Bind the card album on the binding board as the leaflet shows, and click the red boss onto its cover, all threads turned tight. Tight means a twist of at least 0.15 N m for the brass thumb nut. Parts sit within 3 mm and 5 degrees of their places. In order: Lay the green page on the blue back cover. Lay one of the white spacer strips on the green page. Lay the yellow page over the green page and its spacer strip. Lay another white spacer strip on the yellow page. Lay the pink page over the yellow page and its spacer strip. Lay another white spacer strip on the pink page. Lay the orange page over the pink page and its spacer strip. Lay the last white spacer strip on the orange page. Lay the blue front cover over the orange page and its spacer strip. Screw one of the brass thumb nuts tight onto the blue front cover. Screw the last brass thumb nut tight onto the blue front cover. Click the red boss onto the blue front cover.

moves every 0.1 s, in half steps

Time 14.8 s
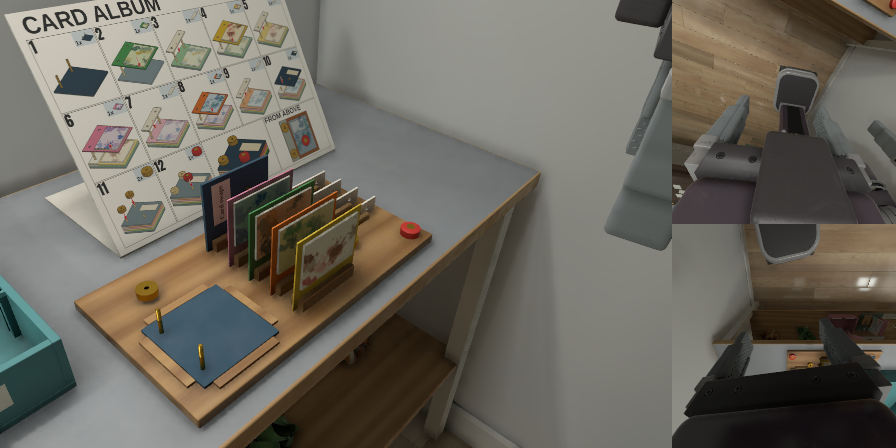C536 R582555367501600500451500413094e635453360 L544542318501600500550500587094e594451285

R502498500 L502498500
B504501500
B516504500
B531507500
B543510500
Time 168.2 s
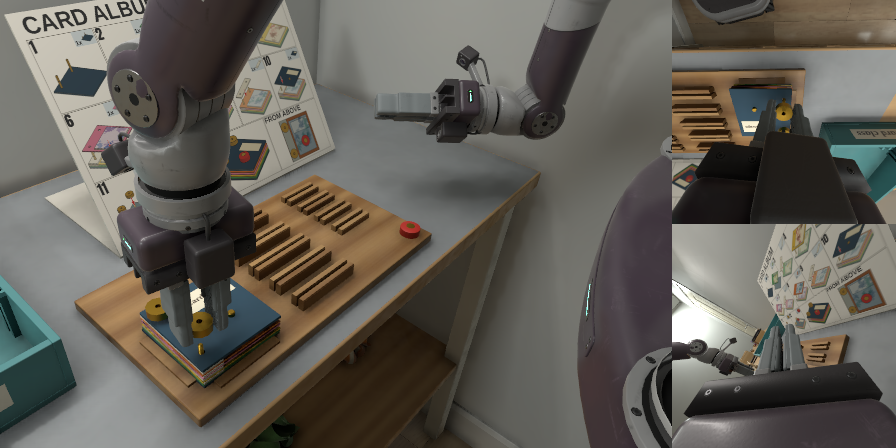C536 R516580427400500491494570571008e581512419 L472598339500600500421500438024e511487318

L500520502
L502510498
hold
hold
hold
L500500498
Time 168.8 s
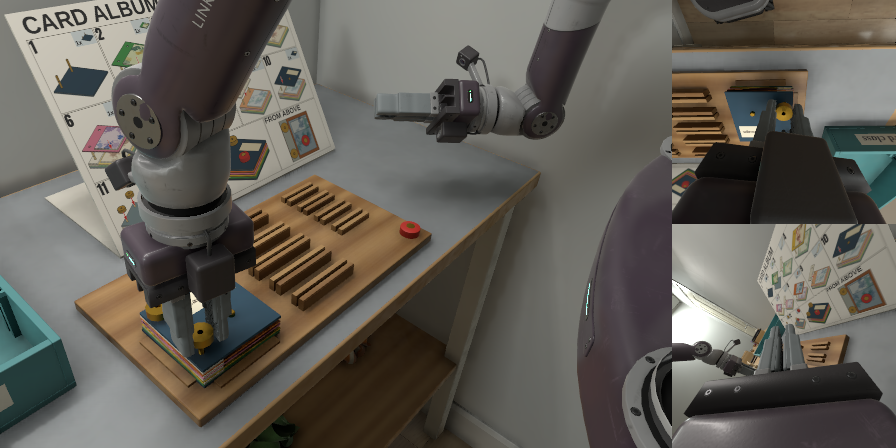C536 R516580427400500491494570571008e581512419 L472601339500600500421500438024e510489319

L500502498
L500504498
L500504498
L500504498
L502504498
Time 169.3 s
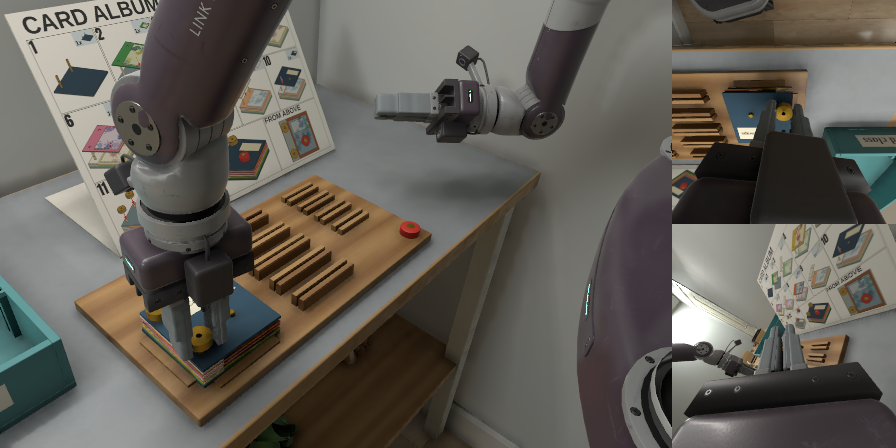C536 R516580427400500491494570571008e581512419 L471603339500600500421500438024e509490319

hold
hold
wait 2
L500502498
L500504498500508500500
L502504498500548500500
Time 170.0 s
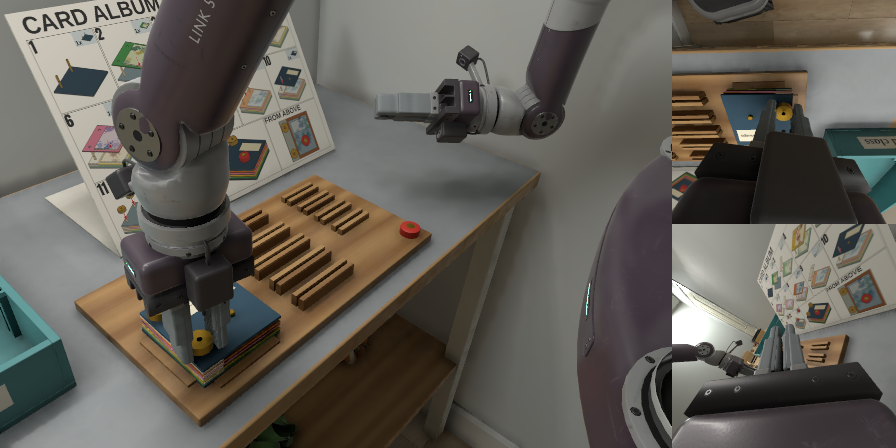C536 R516580427400500491494570571008e581512419 L472604339500600500420500440024e509491319

L502500500500592500500
L500498498500612502500
L500498498500616502500
L500498498498616502500
L500498500498616502500
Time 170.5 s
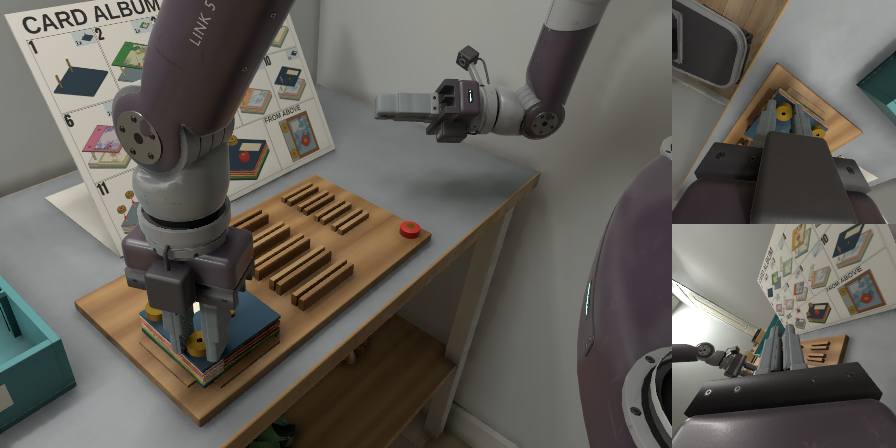C536 R516580427400500491494570571008e581512419 L472604339500600500406500533024e509491319

L498498500500616500500
L498498500500616500500
L498498500500616502500
L498498500500616502500
L498498500498616500500
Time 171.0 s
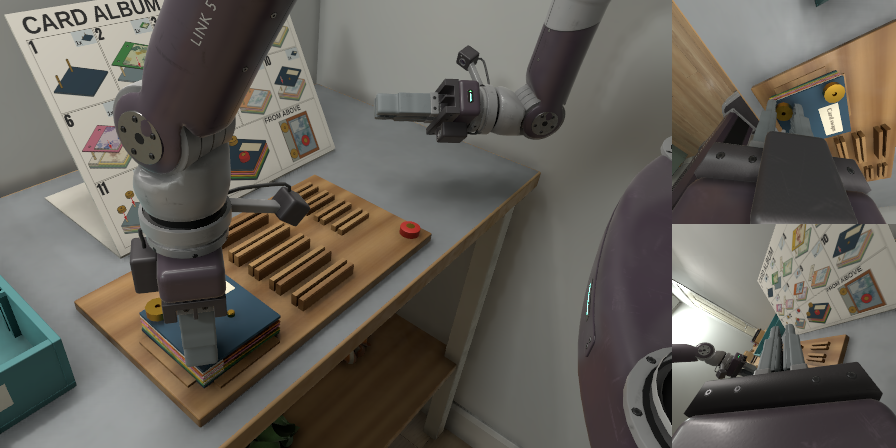C536 R516580427400500491494570571008e581512419 L472604339500600500485500599024e508491319

L498498500498616500500
L498498500500616502500
L498498500500616502500
L498498502498616502500
L500498502498616502500
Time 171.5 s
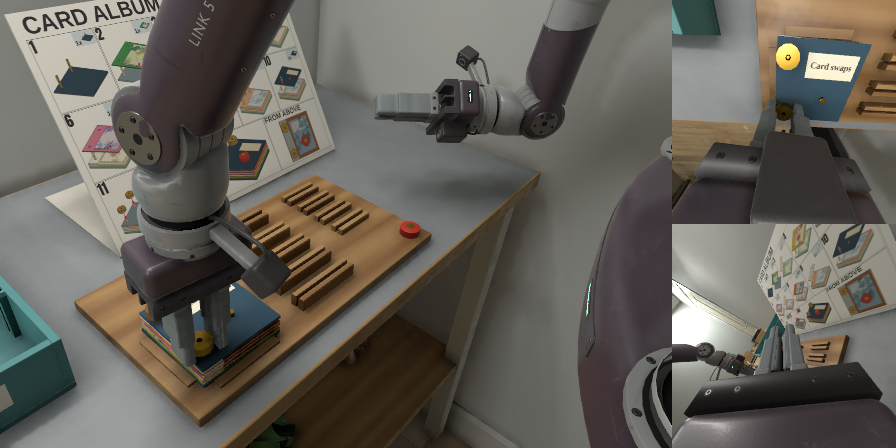C536 R516580427400500491494570571008e581512419 L472604339500600500581500559024e508491319

L500498502500616502500
L500498502500616502500
L500498502500616502500
L500498502500616502500
L500498502500616502500
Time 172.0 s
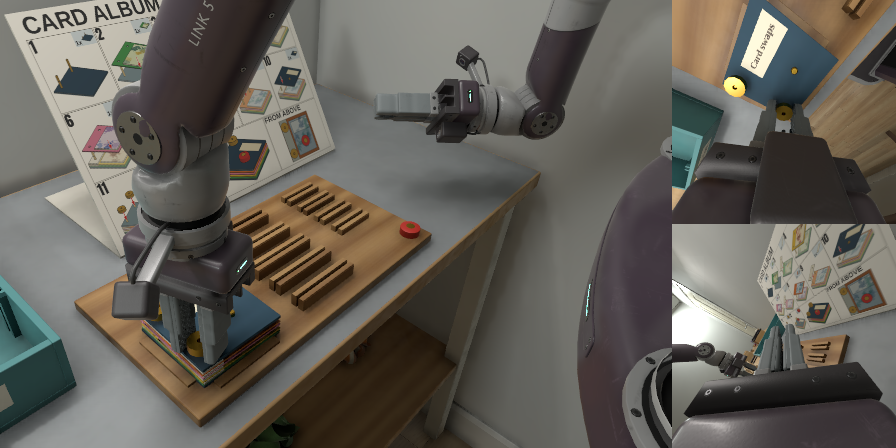C536 R516580427400500491494570571008e581512419 L472604339500600500590500456024e508491319

L500498502500616502500
L502498502500616500500
L502498500498616500500
L502498500500616502500
L502498500500608500500
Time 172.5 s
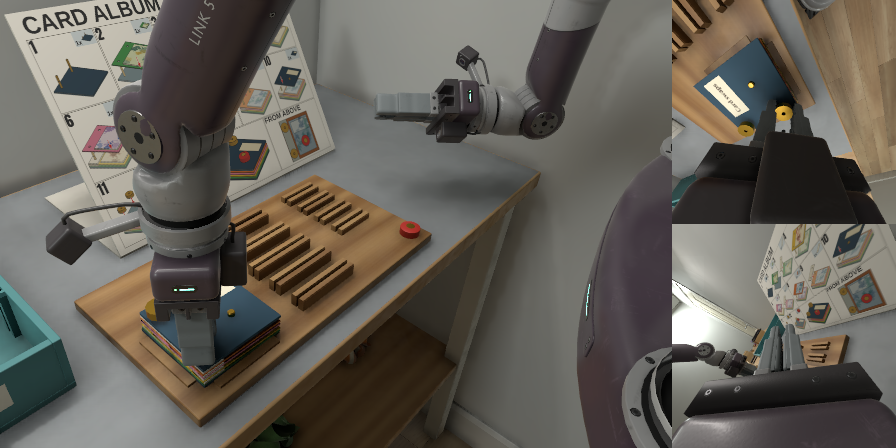C536 R516580427400500491494570571008e581512419 L472604339500600500503500400024e508491319

L500498500498568500500
L500498500
hold
L502498500500500500500
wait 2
L502498500500500500510
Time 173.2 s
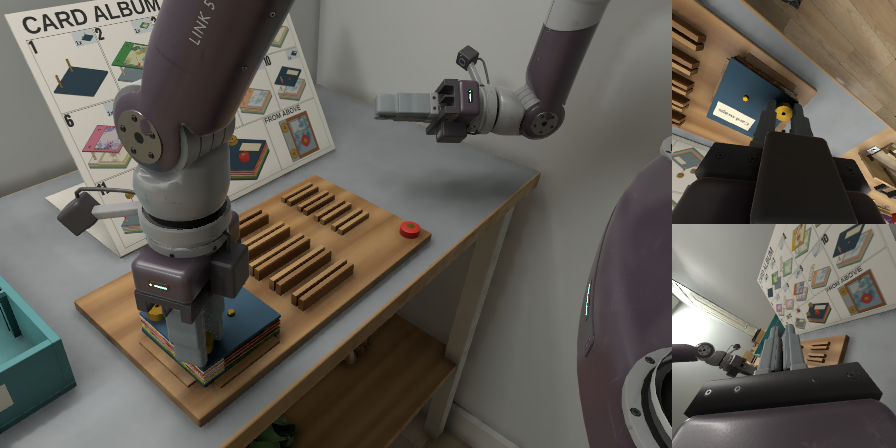C536 R516580427400500491494570571008e581512419 L472604339500600500473500404024e508491319

L500498500500500500507
hold
hold
L502500498500492500500
L502500498500452500500
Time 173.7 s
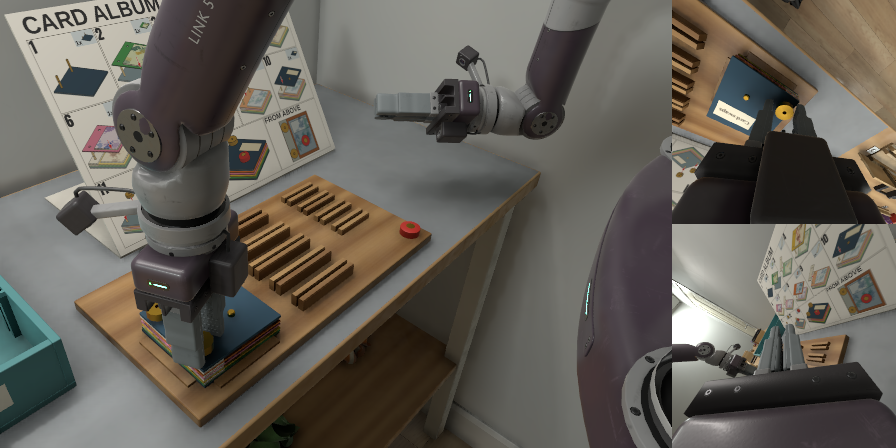C536 R516580427400500491494570571008e581512419 L471604339500600500475500403031e508491320

L502498498500408500500
L500498498502386500500
L500498498502382500500
L502498498500382500500
L502498498500380500500
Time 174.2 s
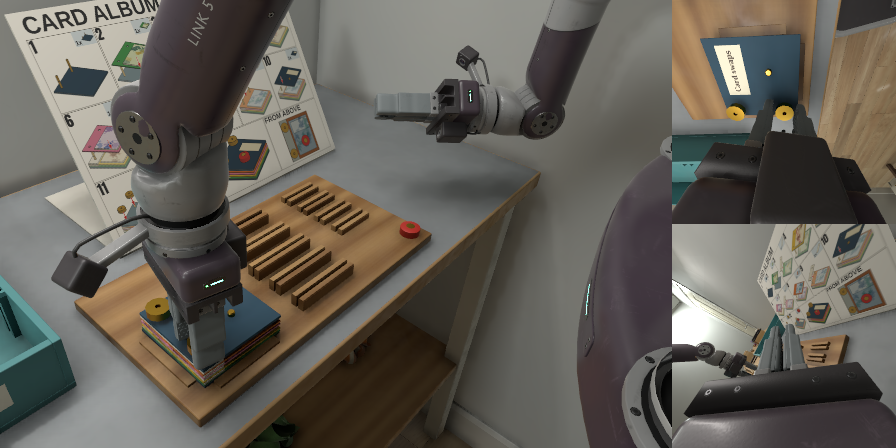C536 R516580427400500491494570571008e581512419 L471604339500600500568500426031e508491319

L502500498500380500500
L500500498500382500500
L500498500500382500500
L502498500500382500500
L502498498502382500500
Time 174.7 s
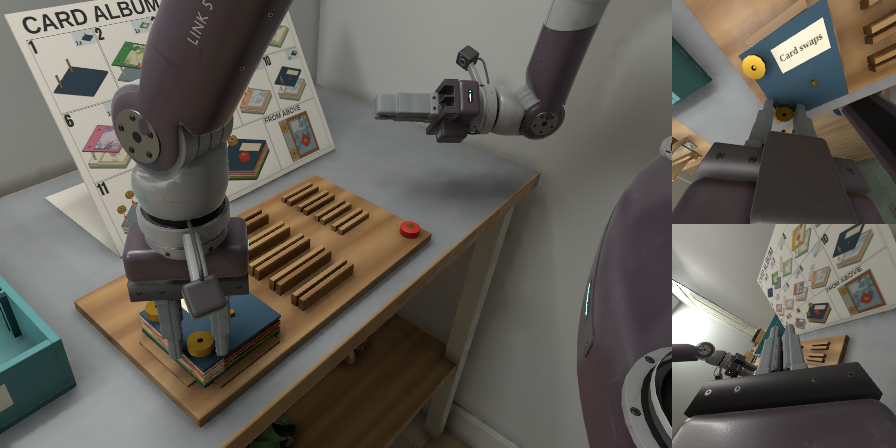C536 R516580427400500491494570571008e581512419 L471604339500600500596500528031e508491320

L502498498502382502500
L500498498500382500500
L500498500500382500500
L500498500502382500500
L502500498502382500500
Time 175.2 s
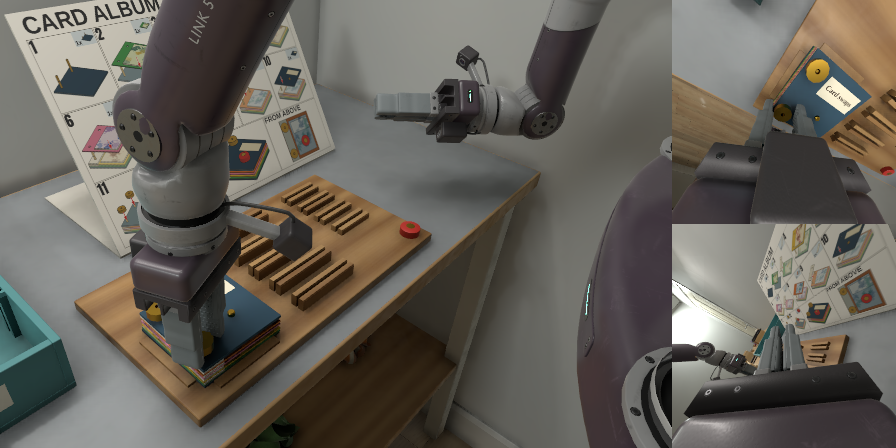C536 R516580427400500491494570571008e581512419 L471604339500600500518500598031e508491320

L502498498500382500500
L502498498500382500500
L500498498502382500500
L500500498502382500500
L502498498500382502500
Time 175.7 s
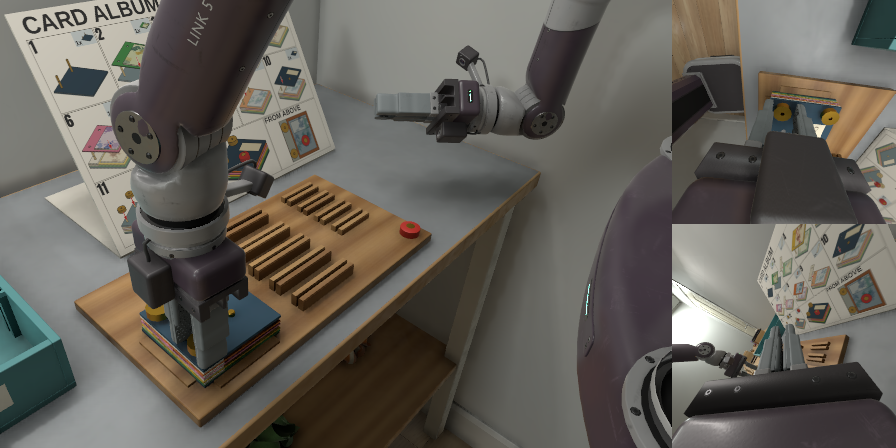C536 R516580427400500491494570571008e581512419 L471604339500600500420500560031e508491319

L502498498500382502500
L502498500502382500500
L500498500502382500500
L500498498500382500500
L502498498500390500500
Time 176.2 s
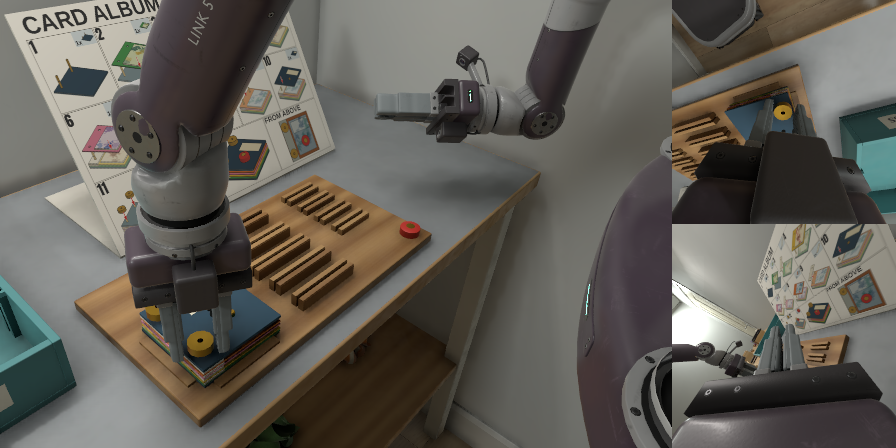C536 R516580427400500491494570571008e581512419 L471604339500600500410500455031e508491319

L502498498500430500500
L502500498500474502486
hold
L500498500
hold
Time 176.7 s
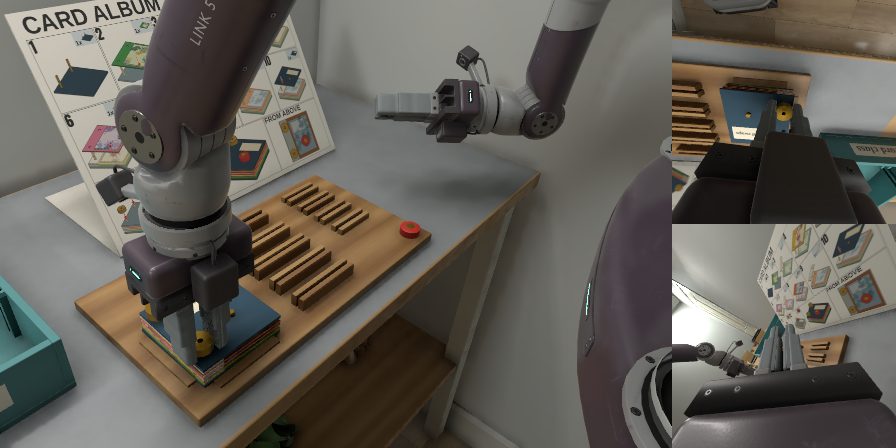C536 R516580427400500491494570571008e581512419 L472604339500600499429500430022e508491320

L500498500500510500500
L500498500500550500500
L500498500500594500490
L500498498500614500500
L500498498500618500500
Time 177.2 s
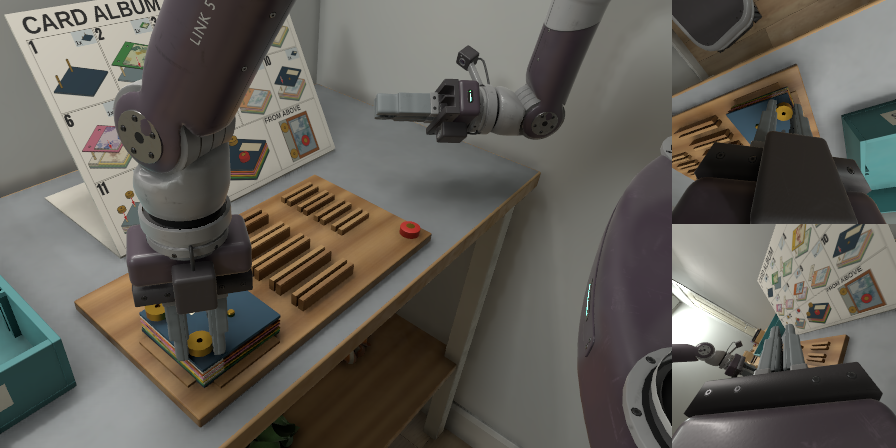C536 R516580427400500491494570571008e581512419 L472604339500600500402500481022e508491319

L500498498500618500500
L500498500498618500500
L500498500498618500500
L500498500500618500500
L500498500500618500500
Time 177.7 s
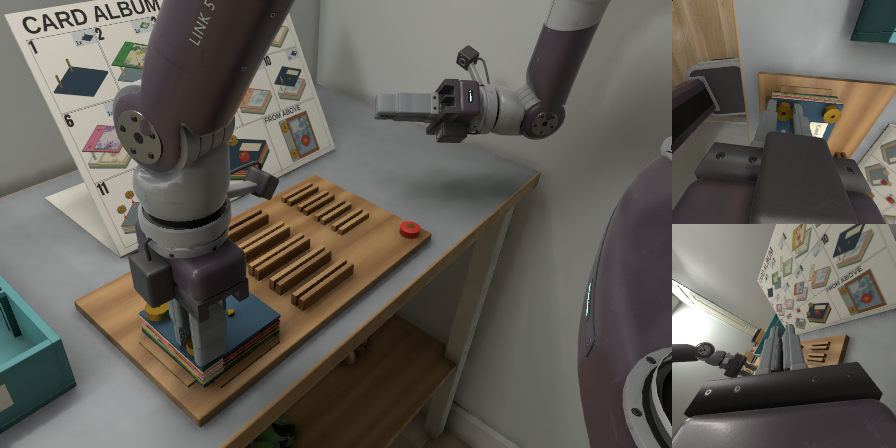C536 R516580427400500491494570571008e581512419 L472604339500600500439500579022e508491319

L500498500498618500500
L500498500500618500500
L500500500500618502500
L498500500500618502500
L498498500498618500500
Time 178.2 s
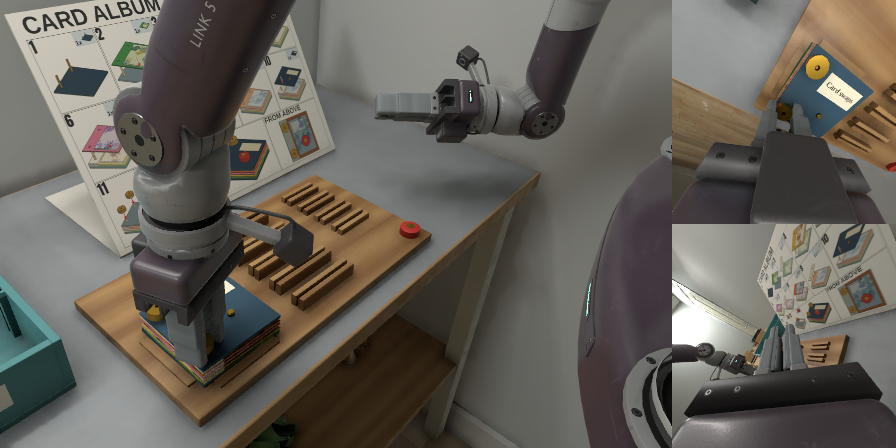C536 R516579427400500491494570571008e581512419 L472604339500600500543499590022e508491319

L498498500498618502500
L500498500500618502500
L500498500500618502500
L500498500500620502500
L500498500500620502500
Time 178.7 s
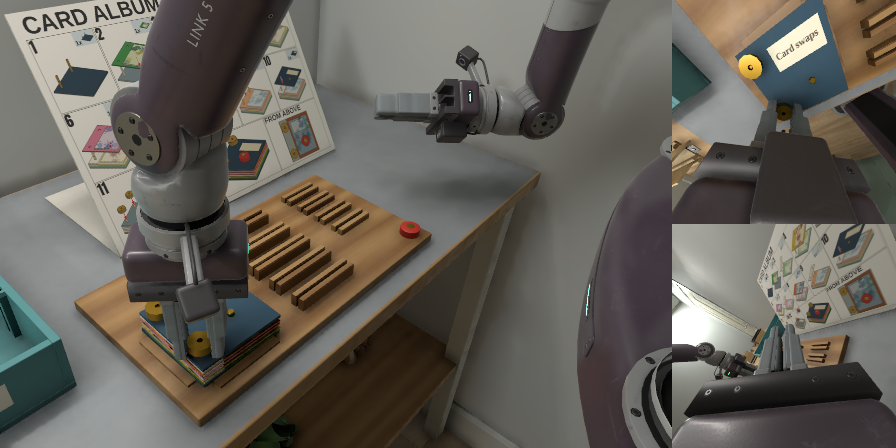C536 R516580427400500491494570571008e581512419 L472604339501600500600499501022e508491319

L500498500500618502500
L500498500500618502500
L500498500500618502500
L500498500500618502500
L500498500500618502500
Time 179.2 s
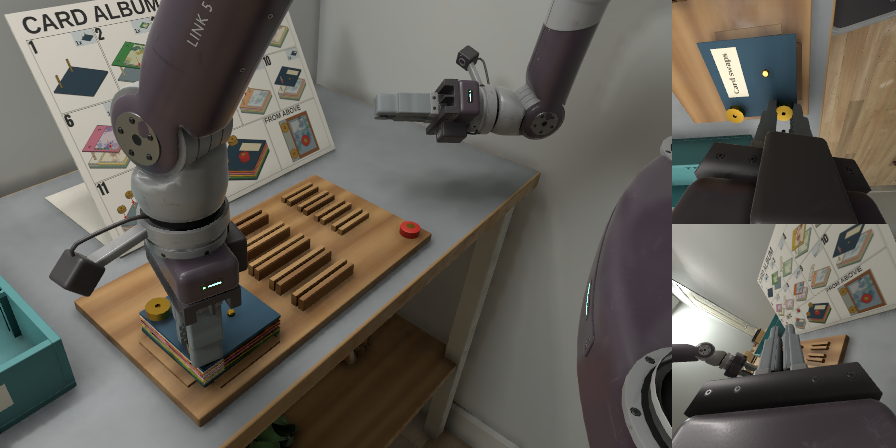C536 R516580427400500491494570571008e581512419 L472604339501600500546500411022e508491319

L500498500500618502500
L500498500500610502500
L500498500500568502500
L500498500500526500500
hold
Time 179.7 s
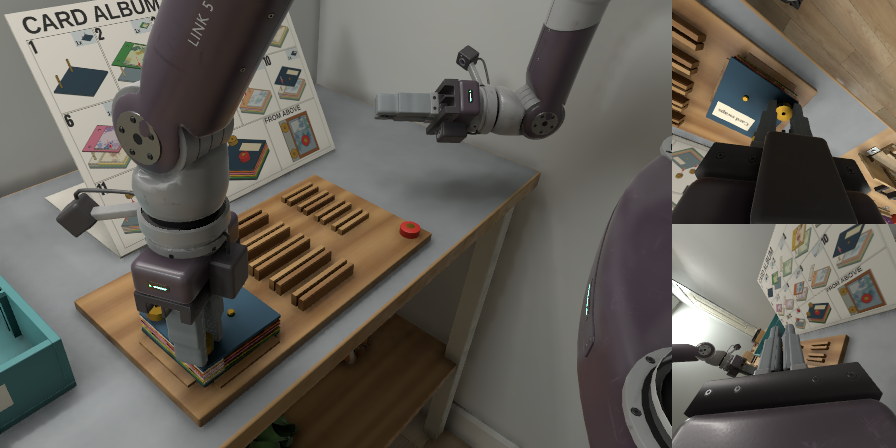C536 R516580427400500491494570571008e581512419 L472604339501600500473500404022e508491320

hold
L500498500500498502510
L500498500500498502509
L502498498500492500500
L504498496502450500500
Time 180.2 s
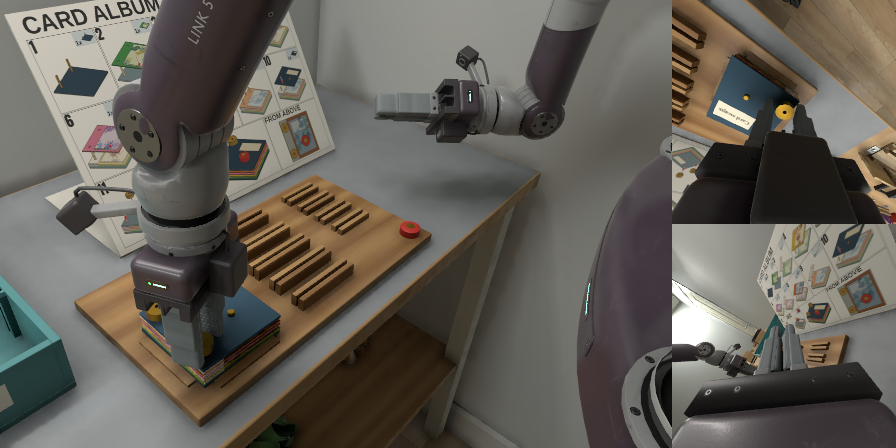C536 R516580427400500491494570571008e581512419 L471604339500600500475500403031e508491320

L502500498502406500500
L502500498500386500500
L500498498500382500500
L500498498500382500500
L502498498500382500500
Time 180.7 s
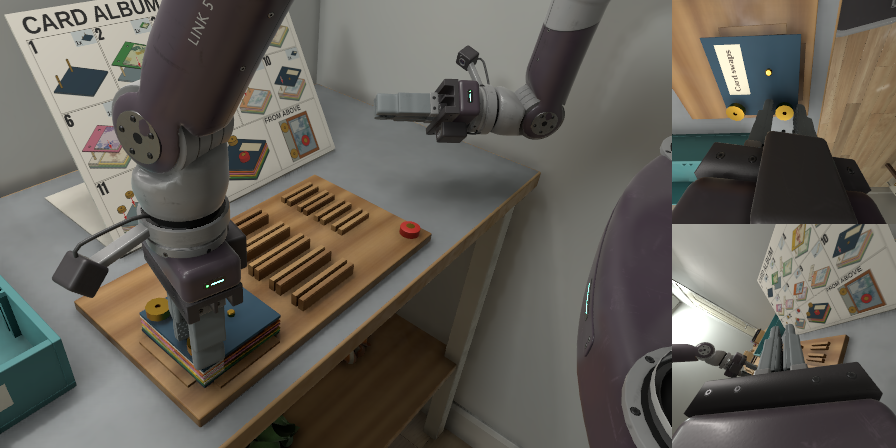C536 R516580427400500491494570571008e581512419 L471604339500600500568500427031e508491319

L502498500502382500500
L502500500502382500500
L500500498500382500500
L500498498500382500500
L502498498500382500500
